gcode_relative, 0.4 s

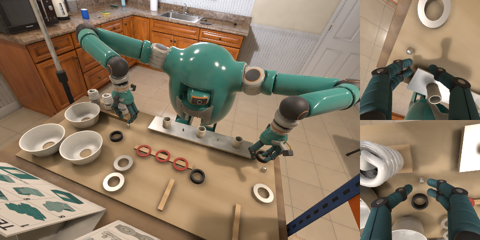R 387 -242 951, 0 0 -100, 1 100 0, 30, tips 0 -24 145, 12 22 146, -12 22 146. L 366 331 960, -2 -1 -100, 46 -89 0, 33, tips 0 27 145, 12 -23 147, -12 -23 147. Base. Camera 864 139 1462, -73 -20 -65, -35 93 9

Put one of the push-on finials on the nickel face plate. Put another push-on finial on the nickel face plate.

T1 G91 G1 X0.0 Y0.0 Z0.0 A0.0 B0.0 C0.0 S30.0
T2 G91 G1 X5.3 Y25.7 Z-9.9 A-0.1 B-0.3 C-7.1 S23.5
T2 M100 (thumb) 0.0 -4.1 0.6
T2 M100 (index) 0.0 -0.5 0.6
T2 M100 (middle) 0.0 -0.5 0.6
